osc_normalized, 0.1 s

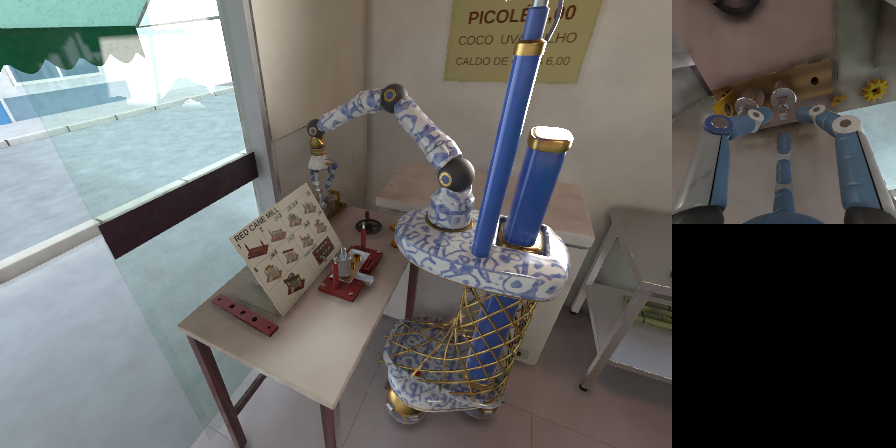R 610 -68 186, -1 0 -100, 71 71 -1, 32, tips 0 -24 147, 21 12 146, -21 12 146. Base. Camera -50 1011 772, 41 -74 -53, -89 -46 -4

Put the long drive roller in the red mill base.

[0.006, -0.008, -0.012, 0.000, 0.000, 0.000, 0.55, 0.000, 0.000, 0.000, 0.000, 0.000, 0.000, 0.000, 0.000, 0.000, 0.000, 0.000, 0.000]
